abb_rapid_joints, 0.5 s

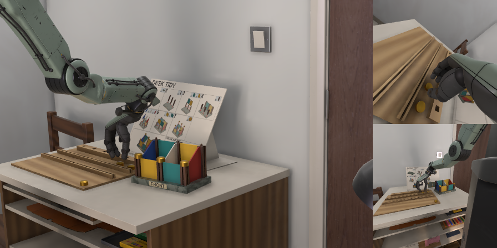R joints -52 29 52 37 -76 -86, 331 524 52, 0 0 -100, -65 76 0, 29, tips 19 32 149, 30 80 150, 8 80 150, -14 49 79. Torso joints 811. Base. Camera 451 -1491 581, 6 98 -21, 100 -6 -4
MoveAbsJ [-52.0,29.1,52.4,37.5,-76.5,-86.2], vmax, fine, tool0;
g_MoveTo 29.2;
Set_thumb [19.1,32.0,148.7];
Set_index [30.4,80.1,149.6];
Set_middle [7.7,80.5,149.9];
Set_ring [-13.5,48.7,79.3];
Set_torso [811.0];
Set_base [0.0,0.0,0.0];

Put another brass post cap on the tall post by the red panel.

MoveAbsJ [-51.9,31.0,44.8,38.5,-72.0,-90.0], vmax, fine, tool0;
g_MoveTo 21.6;
Set_thumb [19.1,38.0,148.7];
Set_index [30.4,76.1,149.6];
Set_middle [7.7,75.5,149.9];
Set_ring [-13.5,48.7,79.4];
Set_base [-0.2,0.0,0.0];
